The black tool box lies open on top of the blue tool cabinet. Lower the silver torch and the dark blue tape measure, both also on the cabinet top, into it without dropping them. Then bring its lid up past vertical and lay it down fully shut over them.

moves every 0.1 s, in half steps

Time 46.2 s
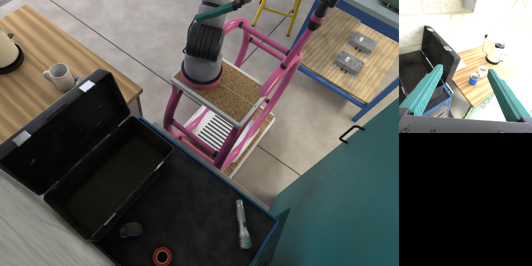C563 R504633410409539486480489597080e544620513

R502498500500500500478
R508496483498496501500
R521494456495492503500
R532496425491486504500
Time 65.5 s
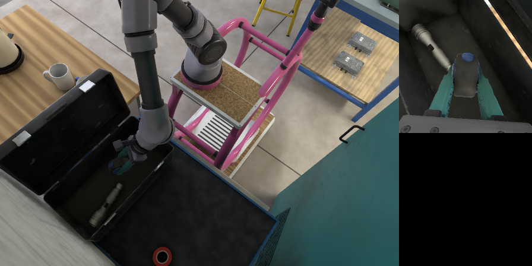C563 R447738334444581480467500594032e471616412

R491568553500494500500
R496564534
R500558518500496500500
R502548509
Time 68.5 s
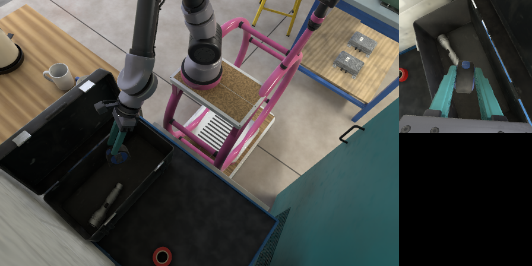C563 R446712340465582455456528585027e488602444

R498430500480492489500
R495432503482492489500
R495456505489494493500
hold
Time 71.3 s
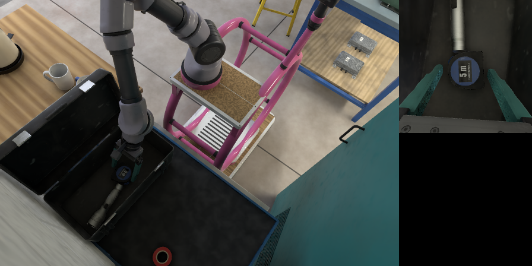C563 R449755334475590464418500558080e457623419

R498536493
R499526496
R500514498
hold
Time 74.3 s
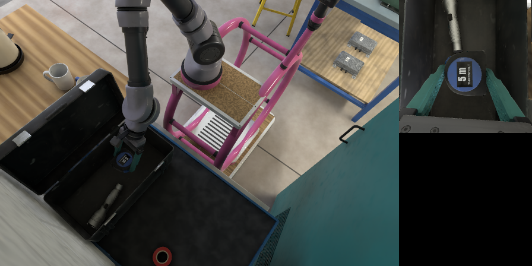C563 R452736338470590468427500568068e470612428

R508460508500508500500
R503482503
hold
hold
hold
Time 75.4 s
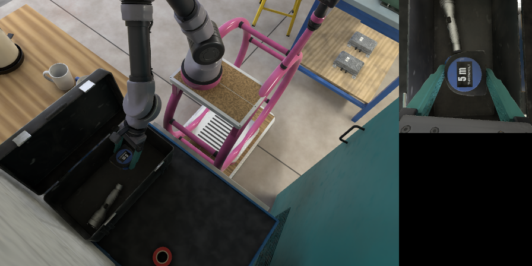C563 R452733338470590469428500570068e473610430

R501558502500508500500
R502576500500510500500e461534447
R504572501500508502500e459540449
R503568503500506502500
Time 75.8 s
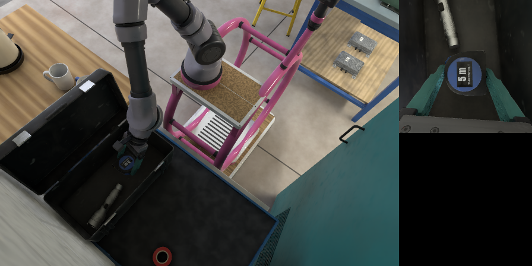C563 R452749338468590471433500574068e466616421

R503558503
R501546502
R502536500
R501524502
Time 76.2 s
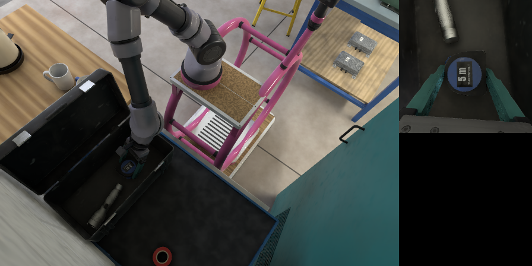C563 R452758338467590471433500574068e460623414

R504516501500500500512
R504508501
hold
hold
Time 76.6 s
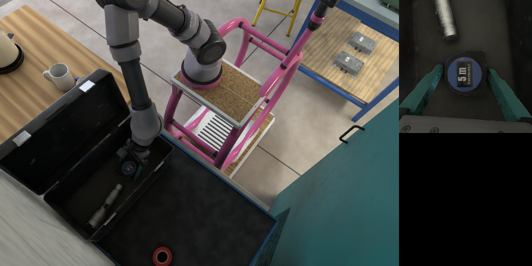C563 R452760338467590471433500574080e459624412

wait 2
R502468500495500497500
R502436499490498491500
R502406500482498488500e538444583
R500396500478498482500e545444597
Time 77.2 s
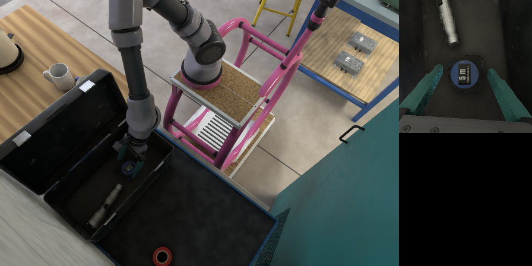C563 R452750338472589465433508574080e463618422

R497386503476498482500e549446604
R495386503476498482460e543458605
R492396506475500484460e518478605
R490406508477500486460e486502608
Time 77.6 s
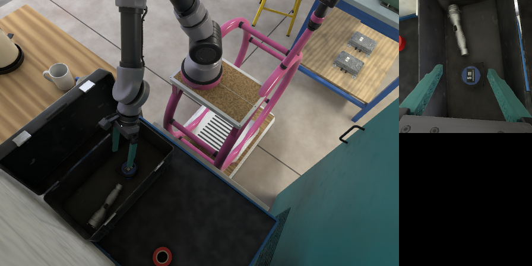C563 R451727339483585450435529570080e471609443

R487408509479500487500e462522616
R483398512478500489500e451538626
R475388517478500490472e452548630
R470386524479500493500e460550622
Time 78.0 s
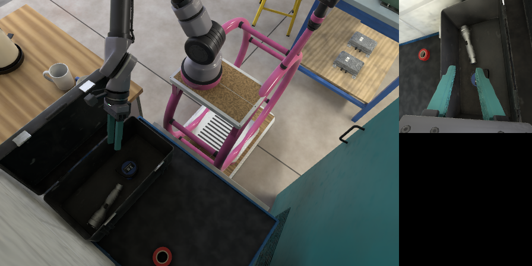C563 R447707341489577437437544565025e463615468

R465388527483500496500
R460392529485500503500
R455396532488500505500
R448400537491500510500
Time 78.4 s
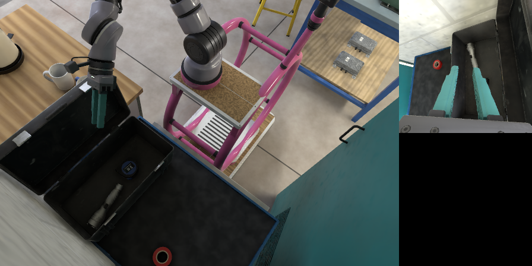C563 R439685347489570429437550559026e460623487

R441406541495498513500
R436414544498498516500
R428426544499500514500
R420444542499500514500
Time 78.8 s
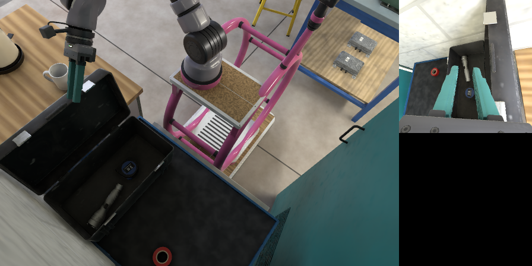C563 R425668356483567428432546558026e459629496

R422472535501498515500
R439510512501498513500
R465534494500500510500
R486528488
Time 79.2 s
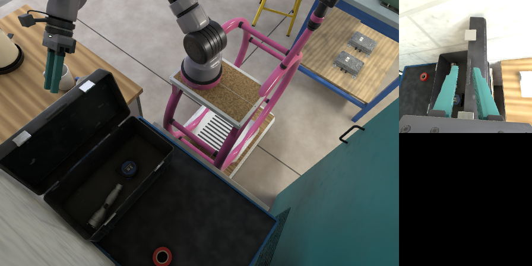C563 R411668360479565427428540557026e456633498

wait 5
R504496499
hold
hold
hold
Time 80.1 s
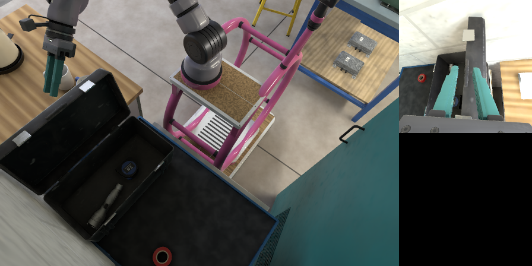C563 R411669359478565427428539557026e456632497

R503520488
R504540476
R503548472
R504540476
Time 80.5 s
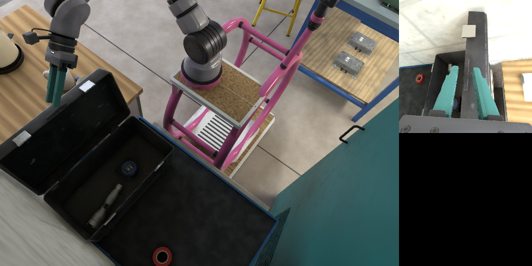C563 R411677355478565427428539557026e454632494

R502532482
R503520486
R503510495
hold
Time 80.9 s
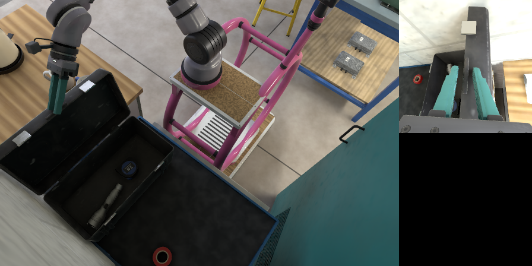C563 R411681352478565427428539557025e452632492

R504500501
R504500501502500500475
hold
hold
hold
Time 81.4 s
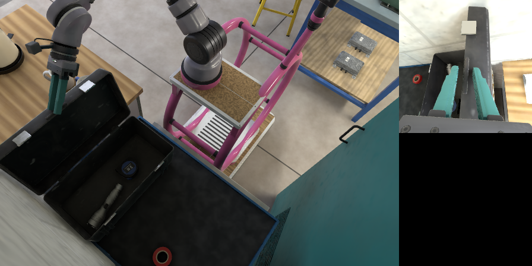C563 R411681353477565427428539557014e453631491

hold
hold
hold
hold
R514496491503500503500
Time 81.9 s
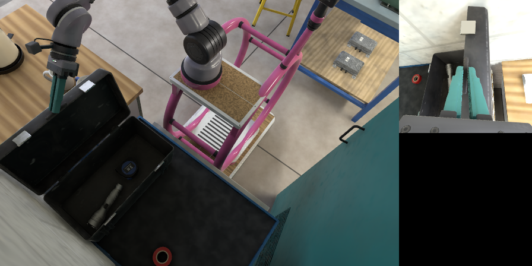C563 R411681353477565428428538557008e453631491

R527492482508500508500
R540490471515500516500
R548490464518500521500
R557492458521500526500
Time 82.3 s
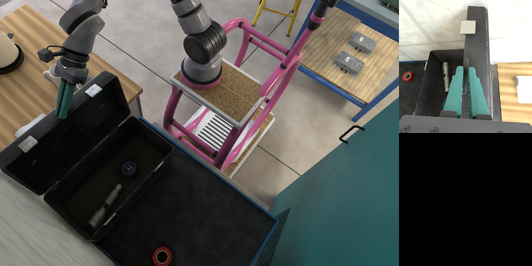C563 R418679347468569435424522561008e461620483

R563496453524500528500
R565500452525500531500
R565506452525500531500
R563512453525500531500
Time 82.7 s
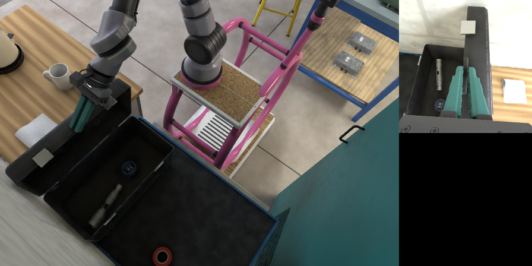C563 R430679337452570447422494562008e481605463

R560518455524500528500
R550516463521500524500
R539514474516500518500
R532514479513500515500
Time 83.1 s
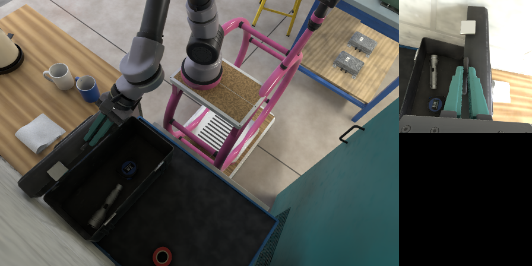C563 R439682330440568457425472560008e497599445

R532516479511500515500
R540524472516500518500e457514455
R545530468521500524500e431526436
R550538465524500528500e436532415
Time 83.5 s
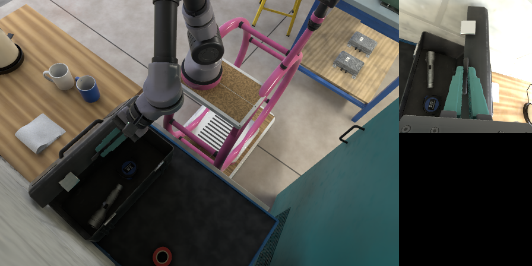C563 R446687324430563465431453555008e491602435

R550544465524500528500e458534401
R547548466524500528500e475536391
R545552468524500528500
R542556471524500530500
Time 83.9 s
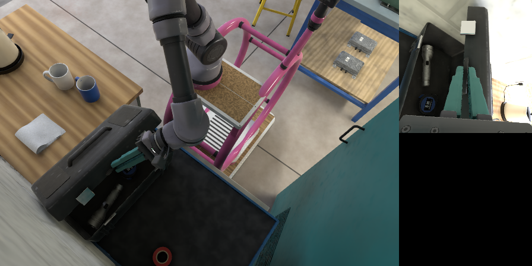C563 R455697317418551475443431545008e485609414

R540560472525500531500
R535562475525500531500
R532564479524500530500
R527566482524500530500e531562396
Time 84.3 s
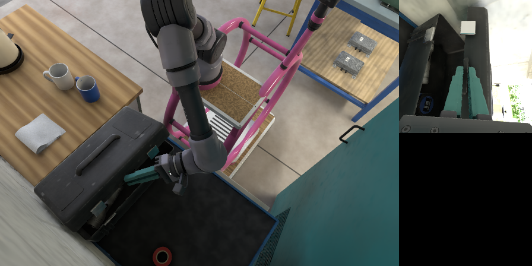C563 R462711312408535482461413531008e490620390

R522568485524500530500e534568401
R519562490522500528500e540564413
R514554493519500523500
R509544496516500518500
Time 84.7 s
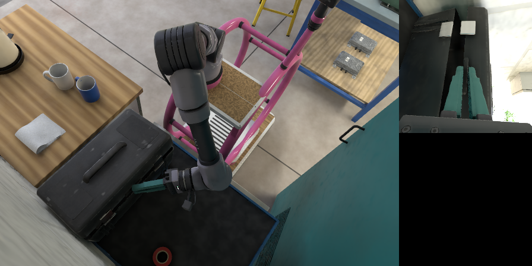C563 R465723310403519487479404516008e498633372

R507536498513500515500e545534459
R504526499510500511500e540526471
R504520501506500508500
R504518501506500508500
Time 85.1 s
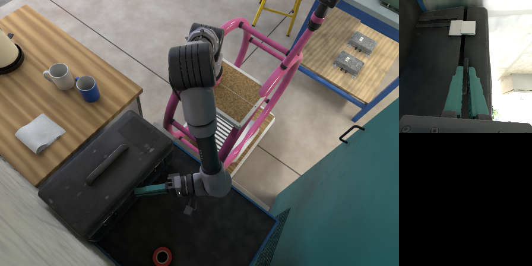C563 R465729309401511488488401510008e506639365

R504520501506500508500
R504520501505500505500e519520482
R504520501503500503500
R504516501
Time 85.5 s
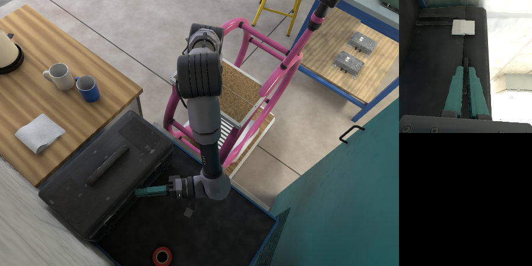C563 R465731309401504489495400506008e510643361

hold
hold
R504508501498498489500
R504500501495498486516
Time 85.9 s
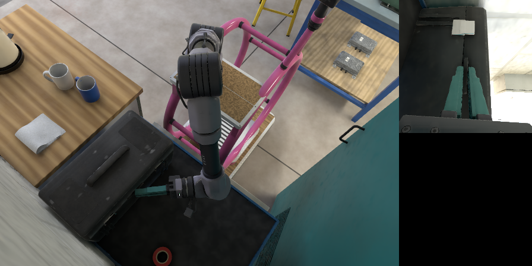C563 R465731309401506488494400506008e511643361

hold
hold
hold
hold
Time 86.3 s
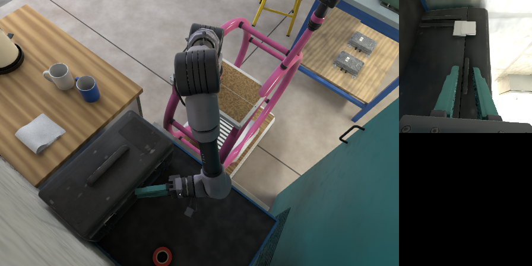C563 R466731309401509488490401508024e509642362

hold
R503496503
R519492498499500498500
R537484490497500495540
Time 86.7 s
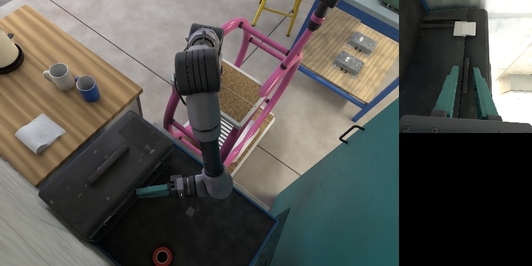C563 R468730309401510488489401508024e509641363

R553468486492500490540
R557450485486500482540
R548434489481500477540e486446548
R533424491479500474516e474440557
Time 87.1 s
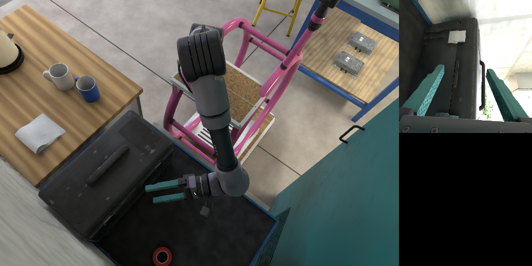C563 R478720306403521486476405518080e511634369

R519426496483500477500e476446558
R513436497486500482500e484456550
R506462499e491474529
R504484501497500497500
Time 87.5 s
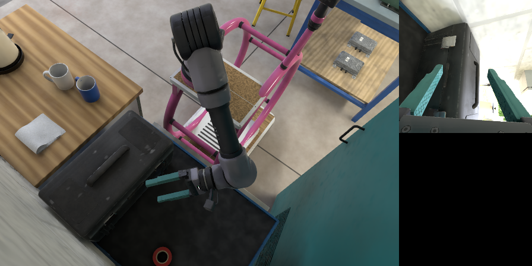C563 R480710305406530484467409526080e507625378

R501496502
hold
hold
hold
R500500502
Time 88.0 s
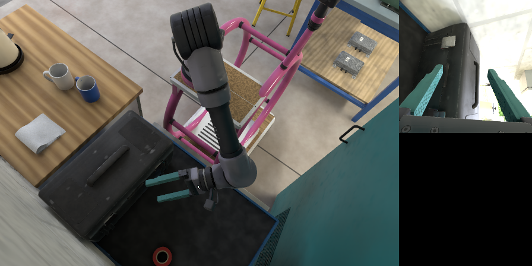C563 R480710305406530484467409526080e507625379

R499500504
hold
hold
hold
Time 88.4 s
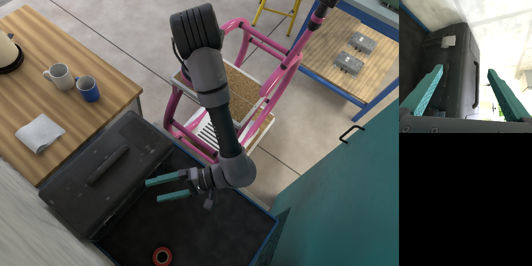C563 R480710305406530484467409526080e507625379

hold
hold
hold
hold
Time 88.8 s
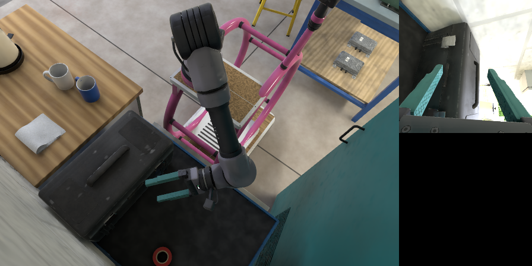C563 R480710305406530484467409526080e507625379

hold
hold
hold
hold
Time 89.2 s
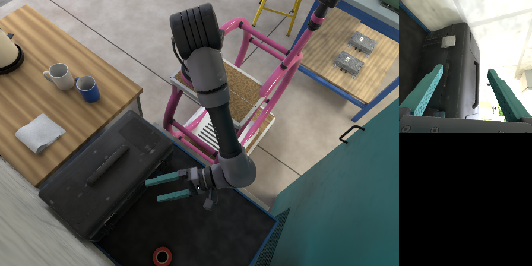C563 R480710305406530484467409526080e507625379

done
